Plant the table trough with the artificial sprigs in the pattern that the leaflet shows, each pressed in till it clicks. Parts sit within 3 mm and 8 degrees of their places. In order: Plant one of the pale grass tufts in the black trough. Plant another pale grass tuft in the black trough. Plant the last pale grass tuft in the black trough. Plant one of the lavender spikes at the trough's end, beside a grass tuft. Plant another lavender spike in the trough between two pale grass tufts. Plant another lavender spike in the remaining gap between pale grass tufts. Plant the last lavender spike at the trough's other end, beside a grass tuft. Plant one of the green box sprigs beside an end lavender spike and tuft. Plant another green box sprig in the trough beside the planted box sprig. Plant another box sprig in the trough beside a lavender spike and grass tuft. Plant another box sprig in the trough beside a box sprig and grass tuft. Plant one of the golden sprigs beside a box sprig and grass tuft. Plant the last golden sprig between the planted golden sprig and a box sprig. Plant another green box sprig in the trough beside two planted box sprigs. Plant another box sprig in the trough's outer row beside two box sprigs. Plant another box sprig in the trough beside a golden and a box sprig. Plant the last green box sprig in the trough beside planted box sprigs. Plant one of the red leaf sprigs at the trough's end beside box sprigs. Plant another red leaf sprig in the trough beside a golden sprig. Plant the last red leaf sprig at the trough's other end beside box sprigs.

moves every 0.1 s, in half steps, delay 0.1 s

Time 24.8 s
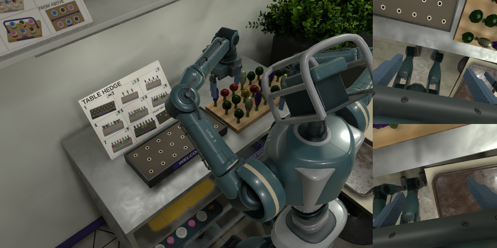C545 R606729505500600500578500562110e676659483 L528680473499600499578501563110e490636409

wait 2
R502498502
R502496504502502500500
R504494504504502500500
R508490506504502500500
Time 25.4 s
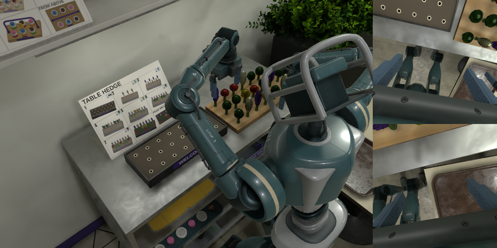C545 R606728505500600501579499562110e676659483 L528680473499600499578501563110e490636409

R510488508504502500500
R510486510506504500500
R512484512508506500500
R516482514508506500500e512494484
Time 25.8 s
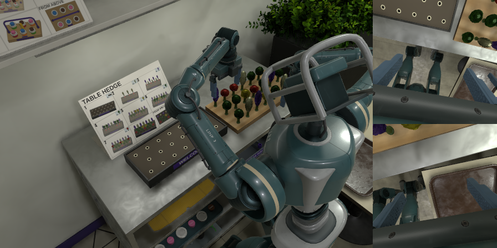C545 R609725507500600506581497559110e679658480 L528680473500600499578501563110e490636409

R518482514508506500500e512500484
R518480514510506500500e514502482
R518478514510508500500e516504482
R518478512508508502500e516508482
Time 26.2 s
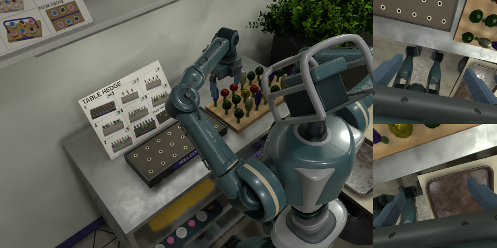C545 R612720510500599513584493555110e682658476 L528680473500600499578501563110e490636409

R520480512508508502500e520506478
R520480512510510502500e520510478
R520480510510510504500e518514478
R518482510508508504500e520516478
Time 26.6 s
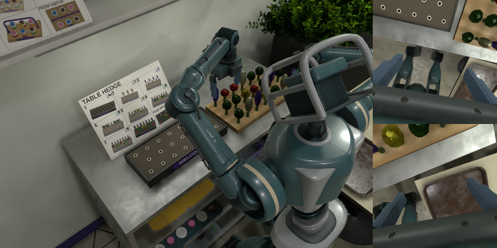C545 R616716513499598519587492549110e685660472 L528680473500600499578501563110e490636409

R518484508508508504500e516516480
R516484508508508504500e516520482
R514486506506508506500e512520484
R512488506506508506500e512524486
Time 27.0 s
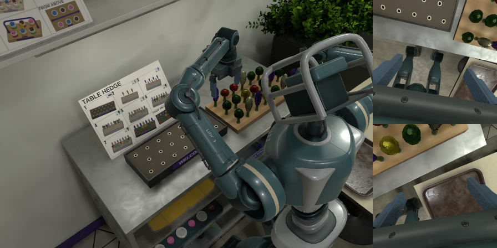C545 R620713514496597525590493542110e689664467 L528680473500600499578501563110e490636409

R510490504506508506500e512524486
R508490504506506506500e510524488
R508492504504506506500e508524490
R506494502504506506500e506524492
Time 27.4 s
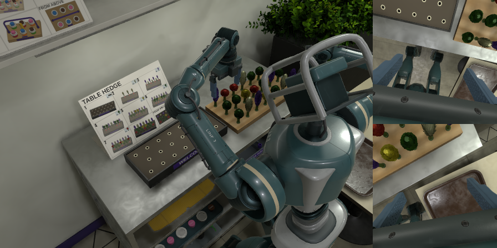C545 R622711515493595529592496538110e691668464 L528680473500600499578501563110e490636409

R504494502504504506500
R502494502502502504500e504516496
R500496500502502504500e502518498
R500498502502502504500e502516498
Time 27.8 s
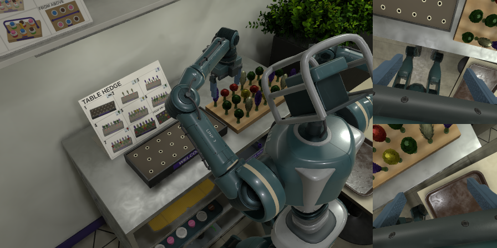C545 R623709516489594531594499535110e692674463 L528680473500600499578501563110e490636409

R500498500e502508498
R500498500500502502500e500504500
Re500504500
hold
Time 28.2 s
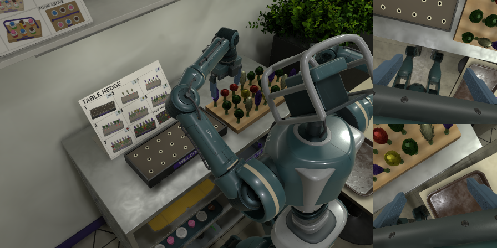C545 R623709516488594532594500534110e692675462 L528680473500600499578501563110e490636409

hold
hold
B501502502
B502507510
B505513520
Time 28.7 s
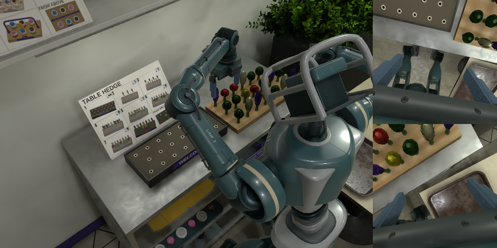C545 R622709516488594532594500534110e692675462 L527680472499600499578501563110e490636409

B508520530
B510527538
B510531543
B511533547
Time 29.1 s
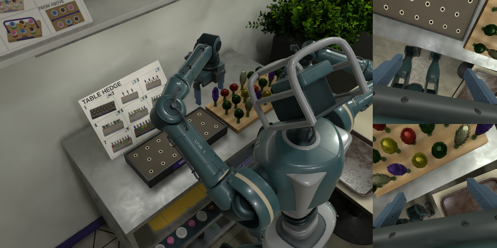C545 R595709515485594530589500545110e671675470 L506680461499600499570501572110e476636393

R500498500502500500500 B511533548
B511533547
R500500500 B511531543
B509526538
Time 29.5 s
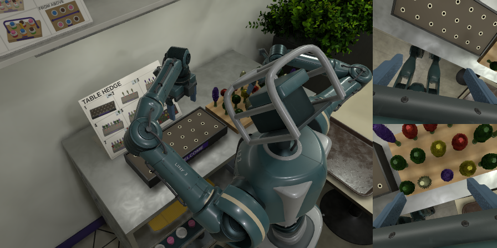C545 R566709511481594529583500556110e650675475 L484680445500600499560501580110e465636377

B507520530
B505514521
B503507510
hold
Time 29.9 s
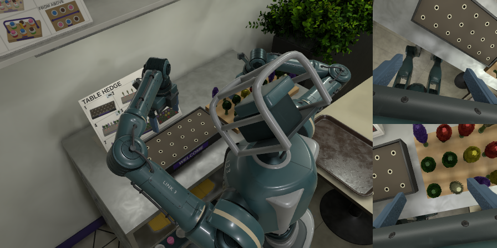C545 R548709505479594527578500562110e631675477 L471680434500600499554501584110e457636362

hold
hold
hold
hold
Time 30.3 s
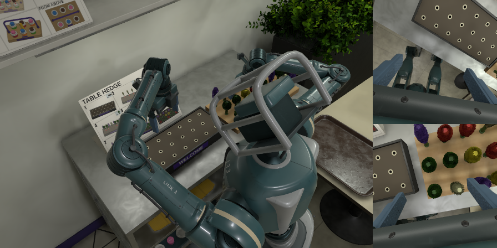C545 R548709506479594527578500562110e632675477 L472680434500600499554501584110e457636362

hold
R500500500500500500460 L498500496
R500500500500500500460 L494500488
R500500500500500500460 L490500476
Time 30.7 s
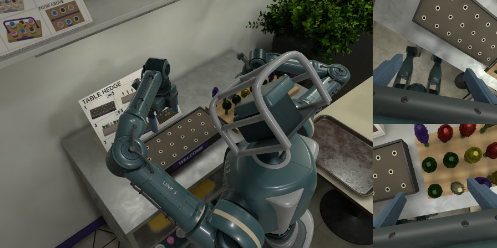C545 R548709506478594527578500562110e631675477 L471680433500600499554501584110e456636361

L486500466
L480500456
L476500446
R500500500500500500460 L472500434
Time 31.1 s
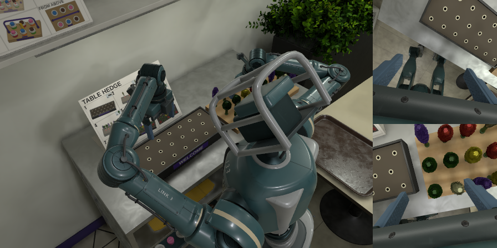C545 R548709506478594527578500562096e632675477 L468680425500600499554501584110e453637355

R500500500500500500460 L468500428e478500428
R500500500500500500466 L464498420
L462498414
L462500412
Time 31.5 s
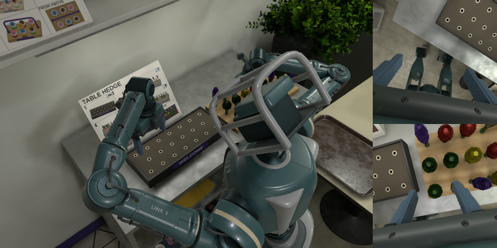C545 R548709506478594527578500562060e632675477 L461680409500600500554500584110e448637339

L460500408
L458500406e496518406
L458500406
L460500408
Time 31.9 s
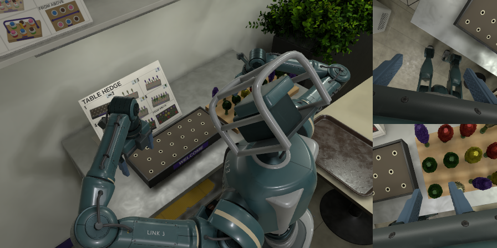C545 R548709506478594527578500562048e632675477 L452680389500600500554500584110e445642319

R502500500 L462500412
R510506500498500498500 L464498418
R522512502 L468498424
R536520506496500496500 L472500434
